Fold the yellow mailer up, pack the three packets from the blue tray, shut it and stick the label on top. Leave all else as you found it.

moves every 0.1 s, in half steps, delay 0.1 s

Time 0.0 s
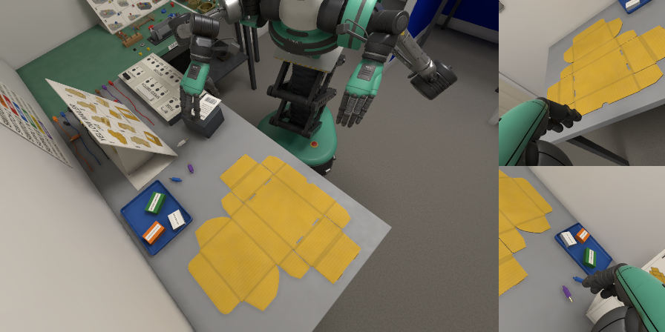C560 R449638384500600500449500414096t515488623i521606624m504606625r487607622l472604602e423626472 L557641376500600500550500586096t515512623i521394624m504394625r488393622l472396602e631651405

hold
R502492501 L502494501
R500478503e509500495 L502480501e508476506
R502460504499500502500e519492495 L502462504499500502500e513454513
R502446504e523478498 L502448504e513438516
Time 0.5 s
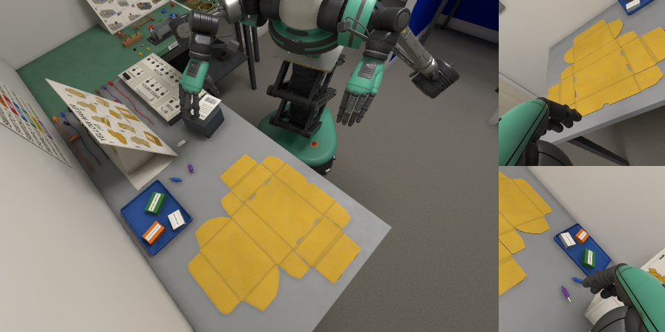C560 R449633384500600500450500414096t515488623i521606624m504606625r487607622l472604602e425625472 L557637376500600500550500586096t515512623i521394624m504394625r488393622l472396602e632645406

R502442504e524472496 L502444504e514432511
R500450500e521470499 L500450500e511438509
R500460497500500500500e519470503 L498458499e508446512
R500460497e517468504 L498460499e508448512
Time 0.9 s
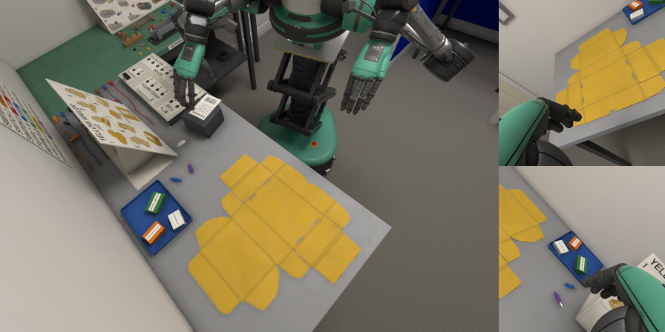C560 R450622384500600500449500414096t515488623i521606624m504606625r487607622l472604602e430618471 L557627377500600500551500586096t515512623i521394624m504394625r488393622l472396602e634632408

R500458500e517466504 L500456500e508448512
R500460503e517468504 L502458501e507448511
R500458500e519468503 L500458500e508446509
R498464499e518470500 L498462499e508448509
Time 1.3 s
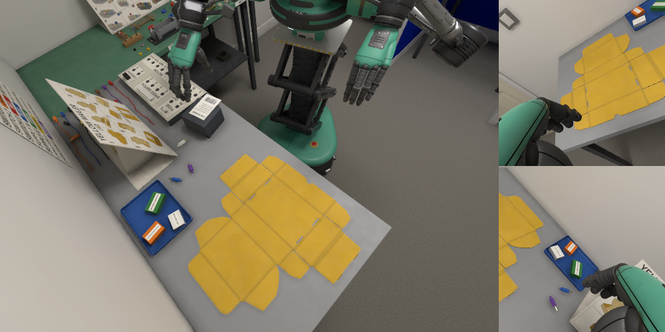C560 R450613384500600500450499414096t515488623i521606624m504606625r487607622l472604602e434611472 L557618377500600500551500586096t515512623i521394624m504394625r488393622l472396602e636621410

R498466499e521474499 L500464497e508450509
R500476497501500498500e520480501 L500474497e508456512
Re518494500 L498486499501500498500e507470511
R498500499
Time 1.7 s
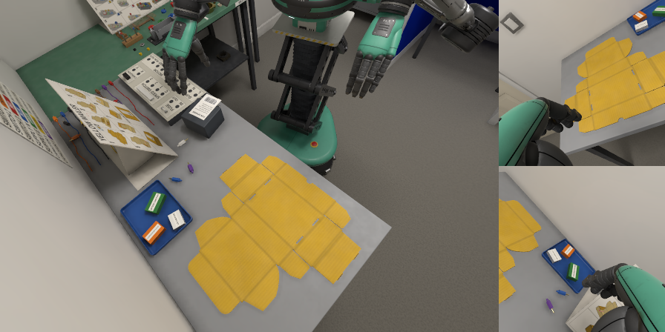C560 R450608384500600500450500414096t515488623i521606624m504606625r487607622l472604602e438607472 L557612376500600500551500586096t515512623i521394624m504394625r488393622l472396602e637612412

hold
hold
L500498500
R502496501
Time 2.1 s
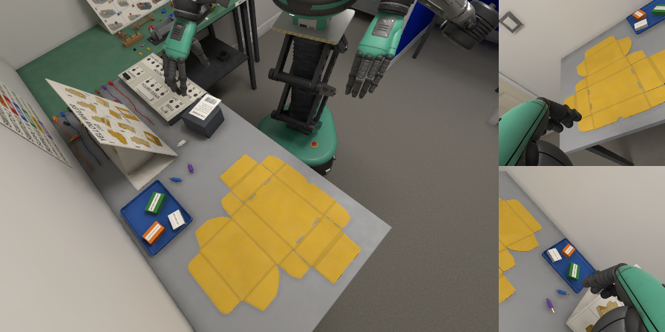C560 R449609383500600500450501414096t515488623i521606624m504606625r487607622l472604602e438608472 L557612376500600501551499586096t515512623i521394624m504394625r488393622l472396602e637612412

B500502499
B500506497
B501511493
B502517490
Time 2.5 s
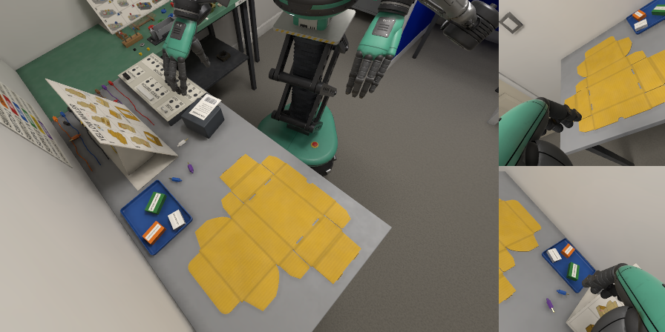C560 R450609384500600500449500414096t515488623i521606624m504606625r487607622l472604602e440608471 L557612375501600501552499586096t515512623i521394624m504394625r488393622l472396602e639612410

B502523487
B502528484
B503533481
B504538478
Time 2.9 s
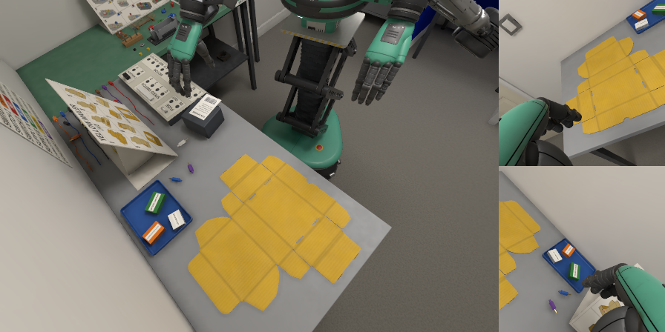C560 R454609381500600500445500417096t515488623i521606624m504606625r487607622l472604602e448608469 L561612368500600501555499583096t515512623i521394624m504394625r488393622l472396602e644612399

B504543475
B505547473
B505551471
B506554468
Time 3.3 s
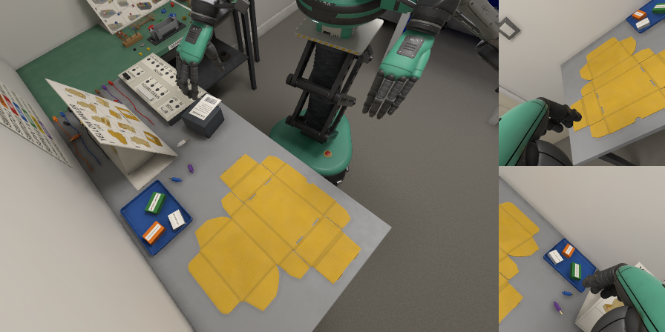C560 R461609377500600500439500421096t515488623i521606624m504606625r487607622l472604602e461608465 L566612355501600501562499579096t515512623i521394624m504394625r488393622l472396602e651612380

B506557466
B506560465
B506562464
B507564463
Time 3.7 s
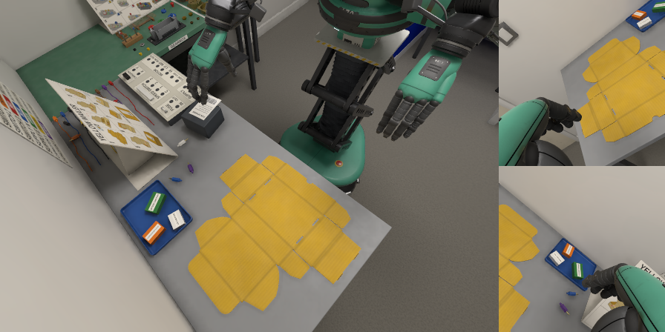C560 R469609371500600500431500428096t515488623i521606624m504606625r487607622l472604602e478608459 L572612339501600501569499572096t515512623i521394624m504394625r488393622l472396602e658612355

B508565463
B507566462
B507566461
B507566461
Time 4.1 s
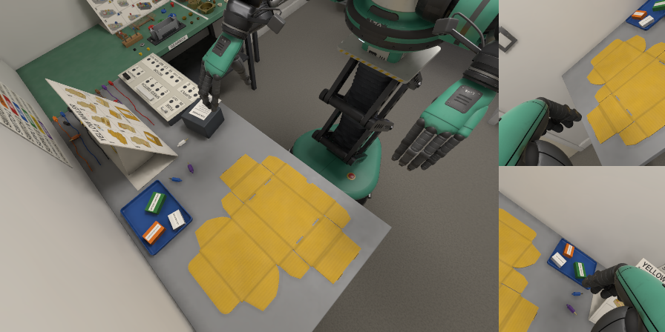C560 R477609363500600500423500436096t515488623i521606624m504606625r487607622l472604602e496608449 L575612319501600501577499564096t515512623i521394624m504394625r488393622l472396602e663612326

B508566462
B507564463
B507562464
B506560465
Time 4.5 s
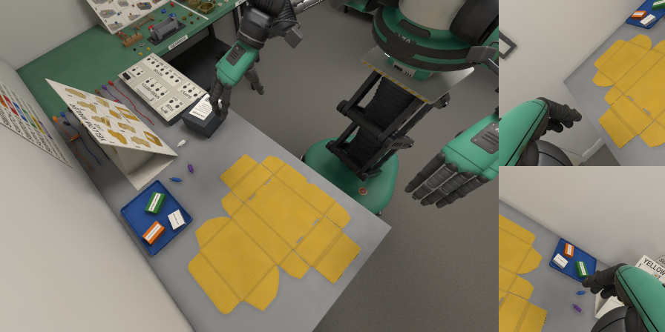C560 R484608354500600500417500445096t515488623i521606624m504606625r487607622l472604602e512608438 L577612300501600501583499555096t515512623i521394624m504394625r488393622l472396602e665612298

B506558467
B505555469
B505551470
B505547472
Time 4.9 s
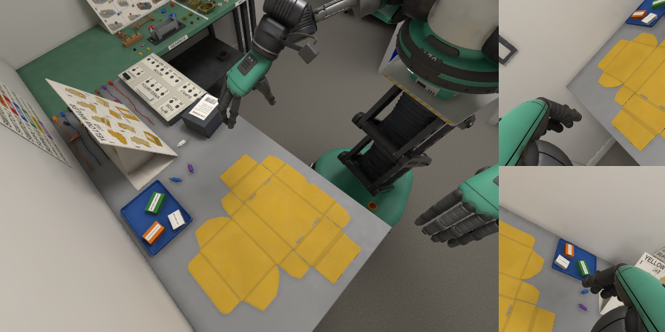C560 R489608346500600500412500453096t515488623i521606624m504606625r487607622l472604602e525608427 L577612284501600501588499547096t515512623i521394624m504394625r488393622l472396602e665612273

B505543475
B504539478
B503534480
B502529483
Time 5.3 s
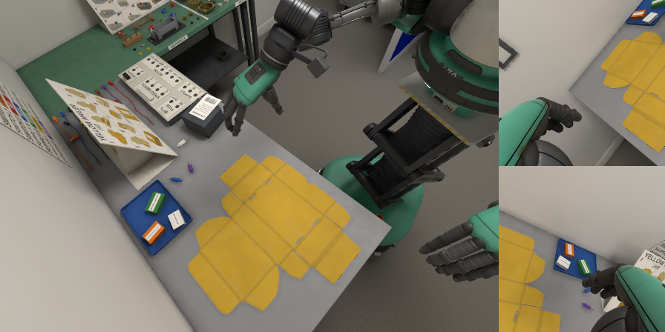C560 R492609340500600500409500459096t515488623i521606624m504606625r487607622l472604602e534608419 L576612272501600501591499541096t515512623i521394624m504394625r488393622l472396602e662612256

B502524487
B502518490
B501512493
B500506496
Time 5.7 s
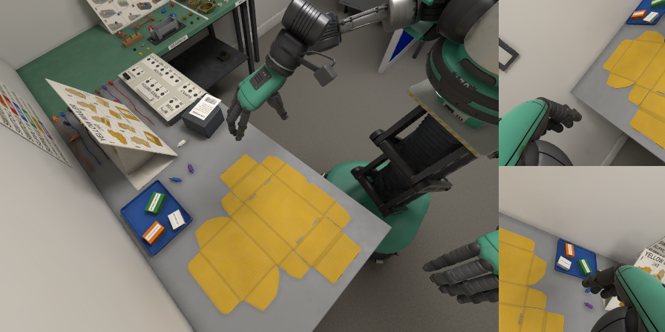C560 R494609337500600500408500462096t515488623i521606624m504606625r487607622l472604602e538608415 L575612266501600501592499538096t515512623i521394624m504394625r488393622l472396602e661612247

hold
hold
hold
hold
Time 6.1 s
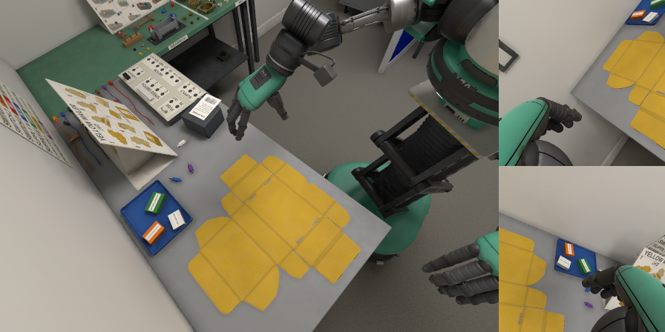C560 R494608338500600500408500462096t515488623i521606624m504606625r487607622l472604602e538608414 L575612267501600500593499538096t515512623i521394624m504394625r488393622l472396602e661612247

hold
Lt505497501i500497499m500499500
Lt534476502i501487494m500492499r500497499
Lt557446489i503478488m500478495r499488496l498496497
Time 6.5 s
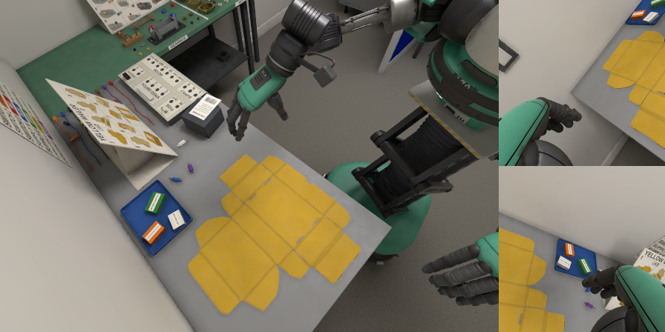C560 R494608337500600500408500462096t515488623i521606624m504606625r487607622l472604602e538608414 L575612266501600500592499538096t524507625i521391623m504392625r487393621l472396602e661612247

Lt554419469i505468477m500465486r497475488l494493495
Lt517411453i505474479m500468483r496472484l491487489
Lt488433461m500479486r496480486l490484486
Lt479463477i501494494m500489491r498489491l493488489
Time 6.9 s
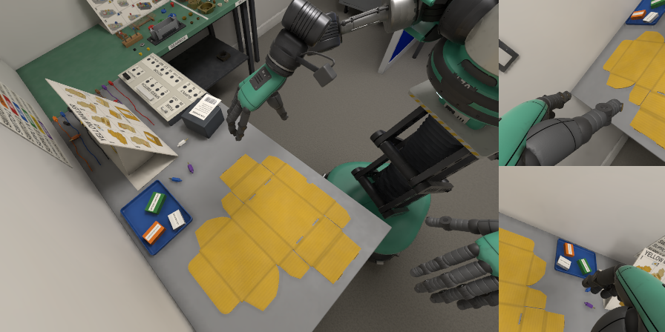C560 R494609337500600500408500462096t515488623i521606624m504606625r487607622l472604602e538608414 L575612266501600500592499538039t572412584i526361602m504354609r484364606l464386595e661612247

Lt490487491i500497496m500494494r499493493
Lt492495498i500497496m501495495r499494493l499497497
Rt505503501i500503499 Ll500500499
Rt534524502i501513494m500508499r500503499 Lt495498499
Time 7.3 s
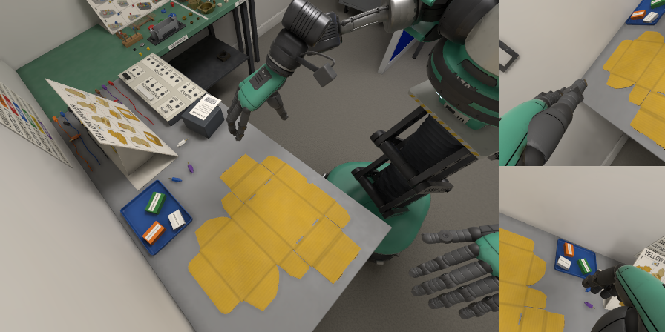C560 R494608338500600500408500462096t516488623i521606624m504606625r487607622l472604602e538608414 L575612266501600500592499538029t558397575i526359601m504347602r482356598l461380589e661612247

Rt557554489i503522488m500522494r499512496l498504497 Lr500499499
Rt554581469i505532477m500536486r497525488l494507495 Ll499496495
Rt517590453i505526479m500533484r496528483l491513489
Rt486568460i503515486m501521486l490516486
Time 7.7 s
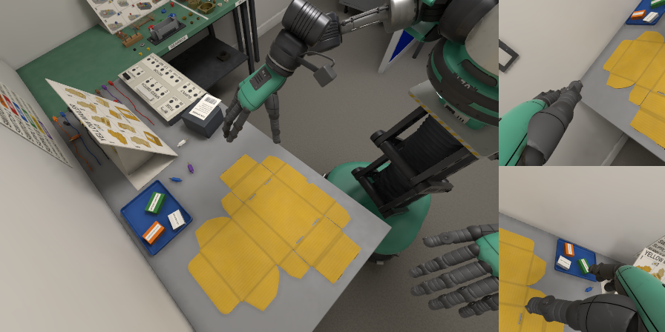C560 R494608338500600500408500462058t581565597i525636606m504641614r485630611l467609599e538608414 L575612266501600500592499538028t555396574i526359601m505347602r482355597l461380589e661612247

Ri501506493m501512489r498510492l493512489 Lt500499500
Ri500504496m500507493r499508492
Rt493504498r499507493l499503497
R498520506500498500500t497502499l500500499 L492520506
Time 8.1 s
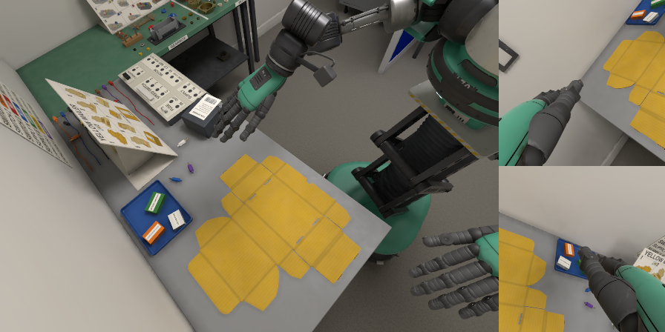C560 R494608337500600500408500462030t557602575i526641601m504653602r483643599l461621588e538608414 L575612266501600500592499538028t556396574i526359601m505347602r482355597l461379588e661612247

R489560517501494498500i501503496 L477556515501500498500t501500500
R482592524503490497500t499501500i501504495 L464584522
R480600525501488498500i500502497l499504495 L458592525500498497500
R479598522500488497500i500502497 L461592525t497499501
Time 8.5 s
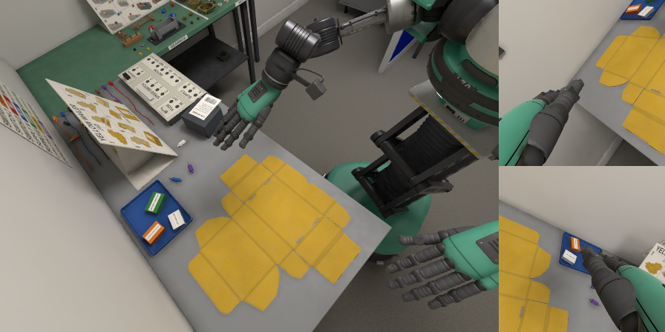C560 R491624342501600501410502456030t556604575i527643598m504653602r482645597l461618591e540616421 L569627270502600501592497538028t557396574i526359601m505347602r482355597l461379588e660617248

R479598522500488497500i500502497 L462594523501500498500
R481598520501488498500 L462594521501500498500
R482598519501488498500t501500500 L462594518t499500500
R479600516501490498500e518526525 L460594517500500500500t502501500
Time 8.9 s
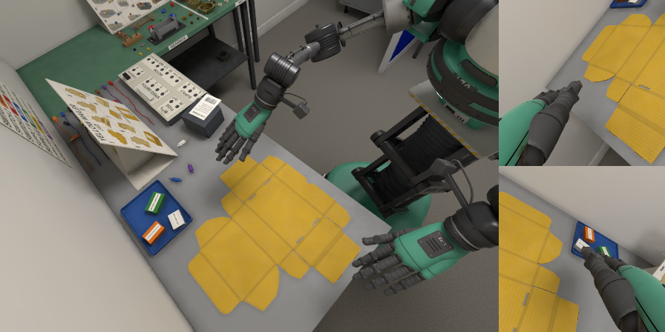C560 R487645346503600502415504448029t556604575i526642599m504653602r482645597l461620588e544625428 L561647275504600502592496539027t554395575i526359601m505347602r482355597l461379588e656625252

R477600515501490498500i500502497 L460596517
R476598514501490498500i500502498 L461594512498498499500
R477598509501488498500i500503496 L462596508500498497500
R476598501501488498500i501502497 L462594502
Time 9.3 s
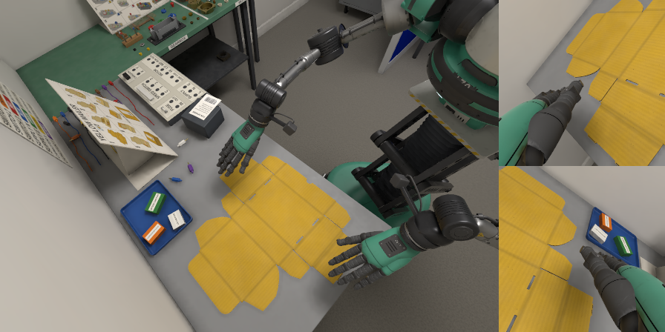C560 R482666349505600504419506442030t556604575i526643598m504653602r482645597l461621588e547629430 L553667278506600502592494539028t556396575i526359601m505347602r482355597l461379588e651634257

R475598492500488497500t499500500i501502497 L461596497500500500500
R481574492 L471574494500500500500
R490536497500496500500i500502497 L485538496
hold
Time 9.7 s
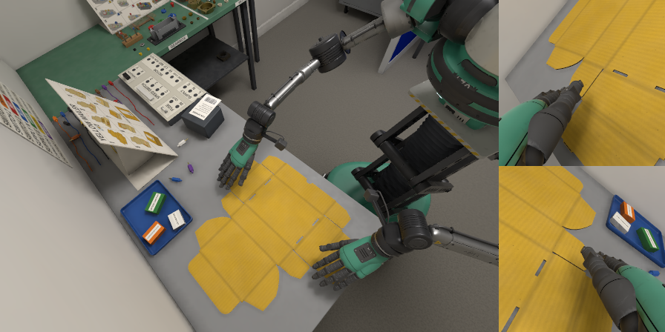C560 R478682348506600505423508437029t555604575i527642599m504653602r482645597l461621588e549632426 L547682277507600503592492539028t556396575i526359601m505347602r482355597l461379588e648640261

hold
R501498498i500503496
hold
R500504500 L500504500
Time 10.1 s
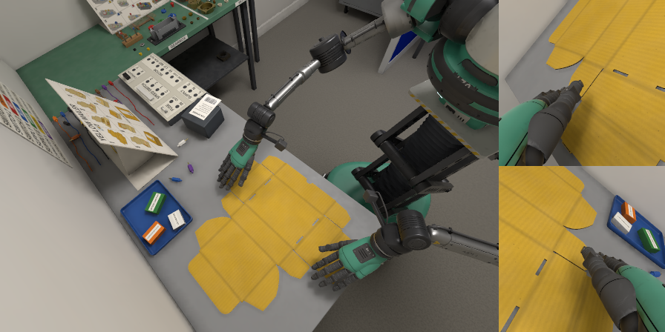C560 R478681347506600505423507437029t555604575i526642599m504653602r482645597l461621588e549632425 L547681277506600503592493539028t556396575i526359601m505347602r482355597l461379588e648640262

R502520501i500502498 L502520501
R503538503 L502538504
R504550501i500502497 L501550506
R506546499i500503497 L499548507
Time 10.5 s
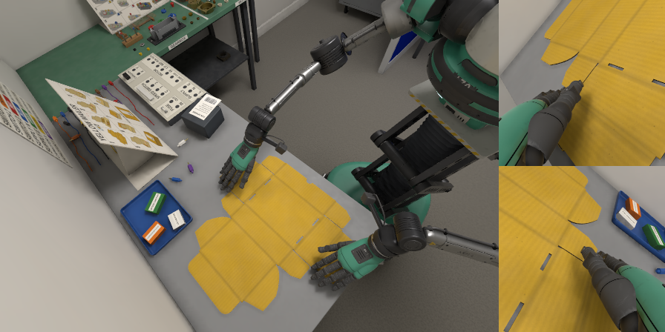C560 R479688348506600505423507437030t555604575i527644597m504653602r482645597l461621588e550634425 L547688278506600503592493539028t556396575i526359601m505347602r482355597l461379588e649642263

R518530500i500501498 L500530518
R535514505i500499501m501500499 L509514533m500501501
R546508517i501500500m502499501 L525510542m501502503
R553506531i501500500m502498503l500499501e517508558 L542508543i503498498m501503504
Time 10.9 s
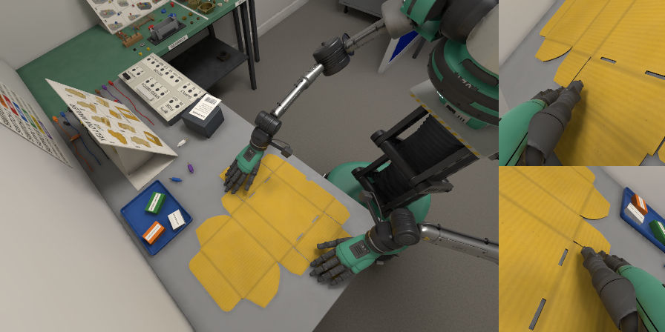C560 R484691349504600504422505437032t555604575i525644596m502656598r482646597l461621588e553637429 L549691283504600502591495540031t556396575i523357598m503343598r482355597l461379588e650644265

R557506537i502499501m503497504r500499501l500502497 L554508545m502504505e532494493
R559504538503498497500i502499501m504495505 L558508543i505499498
R562504538m505494507r500498502 L558506543i505499498m502505506
R562506538i502500499r500499501 L558506543i506500498m501506507
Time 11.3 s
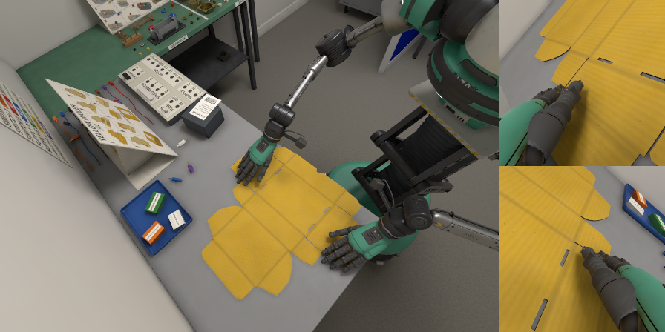C560 R495691357504600503422505437031t555604575i527643597m503655599r482645597l461621588e558638443 L560691291503600502591496540032t556396575i526355595m505343598r482355597l461379588e658642264

R559506538i501499500l499502497 L558508543i504501499m501507508
R558506540i500500498m504495506 L558508543i503501499m500508509
R558506540i499500498m503494506 L559508541i502500498m500508509
R555506537i499501497m503494506 L556508539i501499497m501509510
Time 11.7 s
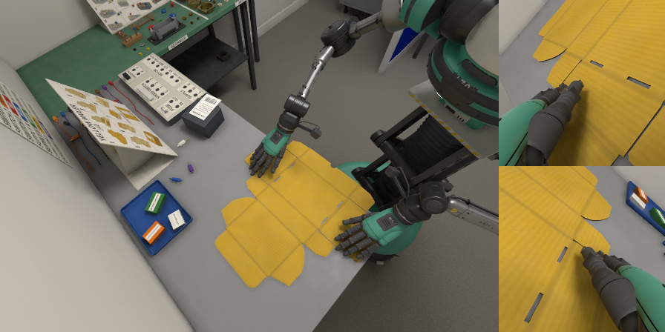C560 R507691364503600503423504437030t555604575i528643598m505655600r482644598l461620589e563637454 L571691299503600502592497540032t556396575i529356596m504344599r482355597l461379588e666641264

R536506525i499502496m503494506 L538508526i501499496m501509510
R517506511i499502495m503494506 Li500498495m501510511
Ri499503494m502494507 Li500498495l500501501
Ri499503493 Li498500500m502511512l499498497
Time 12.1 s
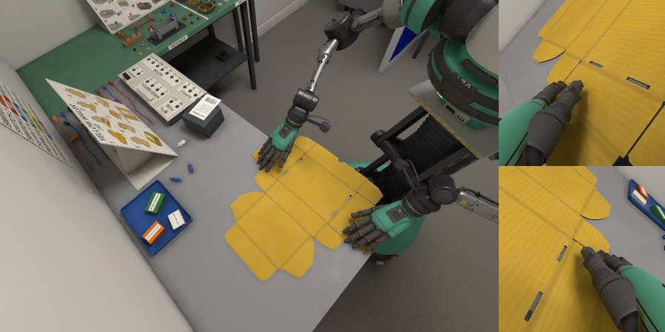C560 R511691368504600503423505437031t555604575i527644595m505654600r482645597l461620589e565636458 L575691302503600502592496540032t556396575i529354592m504344599r482355597l461379588e668641265

Ri500500501 Li498502503
Ri500500502m501493508 L503508503i498502504m502512512l499497496e506518518
Ri500497505 L502508504i499502504m502512513e517534542
Li499502503m502513513e524542559
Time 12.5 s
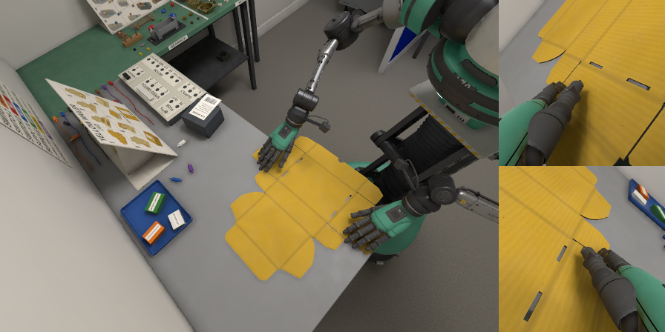C560 R511691368504600503423505437032t555604575i527646594m505655601r482645597l461620589e565636458 L575691302503600502592496540032t556396575i527355594m504345599r482355597l460380588e669642266

Ri500498502m501492508 L505508504504502493500i500501502e525544564
L505510504i500501501m503513513e522544570
L503510505i500501501e518542575
Rm501492508 Le515538580
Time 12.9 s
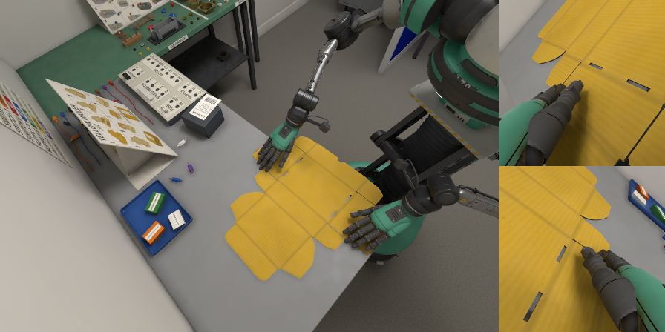C560 R511691368503600503423505437030t555604575i527643597m505654601r482644598l461620588e565636458 L575691302503600502591496540031t556396575i527356596m503346600r482355597l460380589e675652283

Rm500492508 L503510505i500501501m504514513e511534584
R504502501 L506504505m505514513e507528579
R507482498 L509484502i500501502m505514513e499516546
R515462492501498498500m500492509 L509468492504506495500i500500501m505513513e498504506
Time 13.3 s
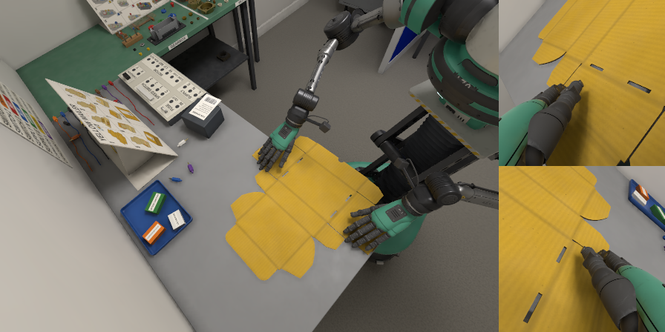C560 R511690367504600503423506437029t555604575i527643597m504651604r482644598l461621588e565635458 L575689302504600502591495540028t556396575i527357597m505350605r482355597l460380589e678657297

R537462474492492506500m501493507 L504474470505516504500m503512511
R561476457482486516500m500503497 L498492449504526514500i500500499m501502502
R576496449478484521500m500507493 L493502440505532519500m498493494
R579508449478482521500m500508492 L490502440506532521500m497490491
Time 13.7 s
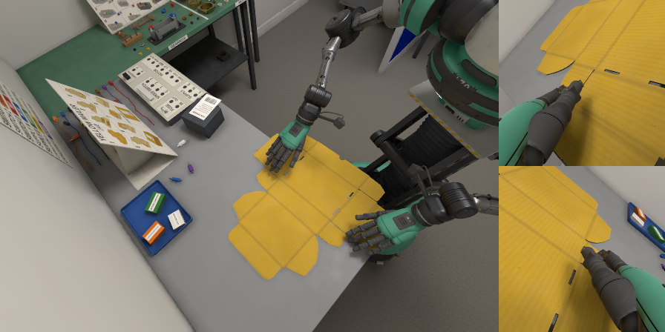C560 R522685360495600493428491431028t555604575i527643597m505649606r482644598l461621588e569636461 L575687294497600504597502525024t556396575i526358599m507358613r482355597l460380588e683652289

R580522447476482519500 L486502439506532521500i500501500m497490491
R577530447475482521500 L482504441505530522500i500501500m498493493
R577538447475482521500 L479506441505530522500i500497496
R577542447475482521500 L476506444505532522500
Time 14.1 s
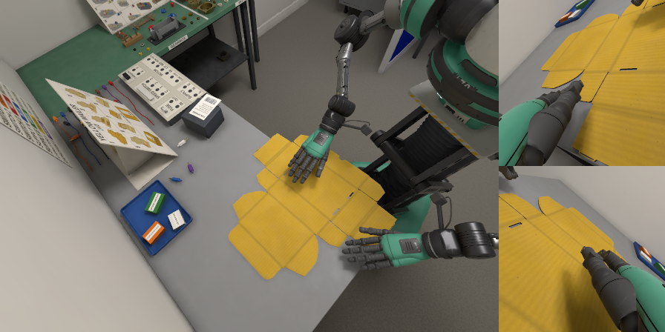C560 R538690348482595475441469426030t555604575i527643597m505653602r482644598l461621588e580644461 L571688282484598511599516502027t556396575i526362603m504347603r482355597l460380588e686641275

R576548446476484519500 L472504443505532522500i501495494
R566552451479484519500 L469506443505530522500e469474456
R541552472487490513500e558532478 L465508445505528522500e461512488
R513546490494496508500 L461508452505530522500
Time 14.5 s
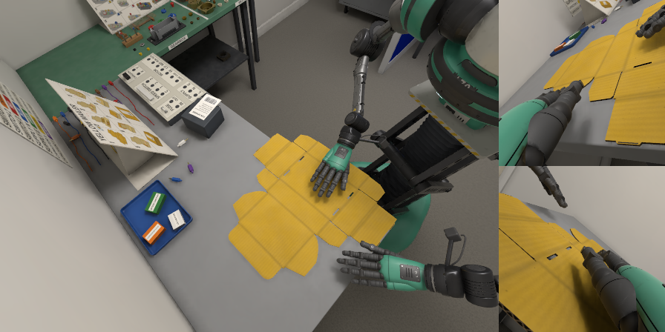C560 R551700338474588459454452426030t555604575i527643597m505653602r482644598l461621588e595653457 L564689271472594519593532481029t556396575i527359600m504347602r482355597l460379588e680635265

R495528496490500510500l500499500 L458506457505532522500i500501500
R489512494484502516500t499501500 L455506460505532522500i500497496
R489508494482502519500l499502497 L454506462505532522500
R488510495483500520500t499501500l499503495 L453508463503532521500
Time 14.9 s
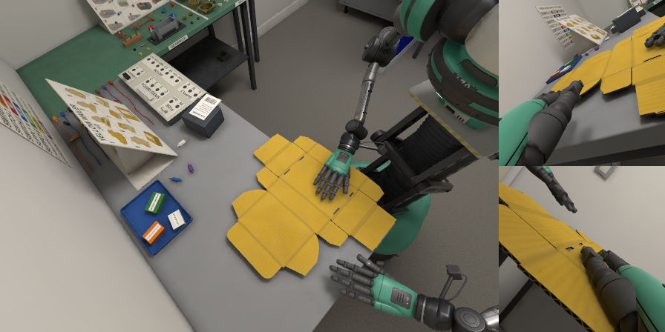C560 R550703336466580451459440431030t556604574i527643597m505653602r482644598l461620589e609658451 L555690262463588530580547462028t556396575i526360601m504347602r482355597l460379588e664645268

R488510495483500520500t499500500l499504494 L450508464503532521500
R487510497483502520500t501500500l500503495 L449508468503530521500
R487510497483502517500t499500500l500503495 L453506472503528518500i500501500
R487508497484502516500t501500500i500500501l500502495 L458508476501524514500i500497496
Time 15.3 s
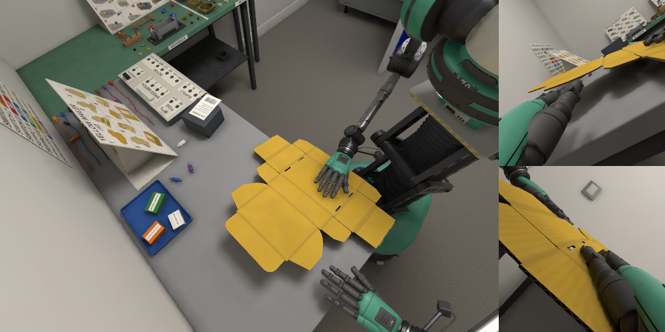C560 R548703334456568441469427439029t555604574i527644596m505654602r482645597l461622586e627661437 L544692256457580542561560448028t556396575i526360601m504347602r482355597l460379588e640645268

R488508495486500517500t501499500 L467504483501518511500
R489508494485500518500t501499501m499499501l500500499 L482502493501510506500l500498497
R490506497487502515500i500498502r500500501l500500501 L484502510
R491506498i499497503l500498503 L461502541
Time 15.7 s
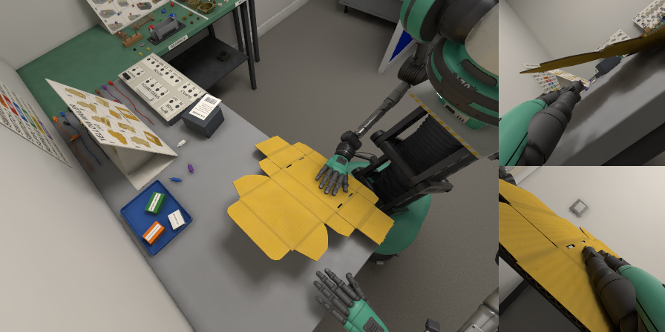C560 R547703333449555434478417448030t554604574i527644596m505654601r482646597l460624583e632661426 L539692255457577547552564443029t556396575i526359600m504347602r482355597l461380588e626640268

R493506499499502504500l500499502 L438502565i500501500
Ri500499501r500499501 L428502575i501498497
Rt502499501m499499502r500497503 L429502573i500501500
L430502572i501495494
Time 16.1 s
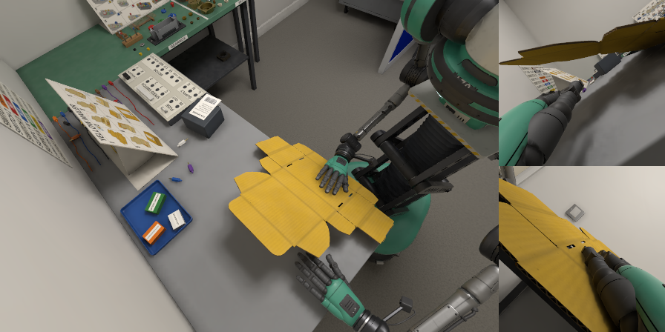C560 R546703333448553433479416450030t555604574i526644596m504654601r482645597l460623585e632661425 L525692270457577547553563443028t556396575i526361602m504347602r482355597l461380588e620642274

R497504503507502495500r500499500e491500521 L432502573
R501504508518502484500t501499501m500496504r500500499 L430502575
R504500514526502478500t502499501i501498501m500495504 L442502561
R507498514529502475500m501496503 L468500533i500501500
